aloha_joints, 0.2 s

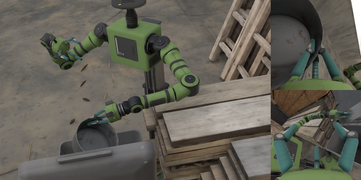R joints 45 38 -5 117 -62 75 -24, 409 -91 1348, 4 99 -11, 100 -4 -1, 102. L joints 63 61 -72 103 -92 9 69, 625 157 1158, 73 -65 -20, 5 -24 97, 8. Torso joints 838. Camera 1444 1189 2194, -62 -55 -57, -60 79 -10
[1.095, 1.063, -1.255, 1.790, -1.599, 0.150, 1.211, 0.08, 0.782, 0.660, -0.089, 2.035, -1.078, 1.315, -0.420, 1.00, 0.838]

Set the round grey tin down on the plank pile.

[1.088, 1.220, -1.181, 1.945, -1.973, 0.304, 1.453, 0.00, 0.780, 0.661, -0.087, 2.037, -1.077, 1.315, -0.419, 1.00, 0.838]
